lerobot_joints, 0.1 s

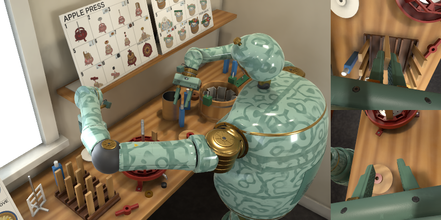R joints 90 46 -87 103 -82 75 -77, 442 -86 184, -17 63 -75, 96 27 1, 41. L joints 106 55 -98 91 -120 110 -96, 513 336 196, 1 0 -100, -99 11 -1, 9. Torso joints 349. Base. Camera -287 916 1057, 51 -63 -59, -77 -63 1
{"right_j1.pos": 90.4, "right_j2.pos": 45.8, "right_j3.pos": -86.9, "right_j4.pos": 103.3, "right_j5.pos": -82.4, "right_j6.pos": 74.9, "right_j7.pos": -77.3, "right_grip.pos": 37, "left_j1.pos": 106.4, "left_j2.pos": 55.0, "left_j3.pos": -97.7, "left_j4.pos": 91.2, "left_j5.pos": -119.8, "left_j6.pos": 109.5, "left_j7.pos": -95.6, "left_grip.pos": 8, "t1.pos": 348.5, "forward.pos": 0.0, "left.pos": 0.0, "turn_left.pos": 0.0}

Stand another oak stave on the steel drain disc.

{"right_j1.pos": 90.4, "right_j2.pos": 45.8, "right_j3.pos": -86.9, "right_j4.pos": 103.3, "right_j5.pos": -82.4, "right_j6.pos": 74.9, "right_j7.pos": -77.2, "right_grip.pos": 37, "left_j1.pos": 110.9, "left_j2.pos": 50.2, "left_j3.pos": -97.4, "left_j4.pos": 95.0, "left_j5.pos": -118.3, "left_j6.pos": 114.1, "left_j7.pos": -99.5, "left_grip.pos": 0, "t1.pos": 348.5, "forward.pos": 0.0, "left.pos": 0.1, "turn_left.pos": 0.0}
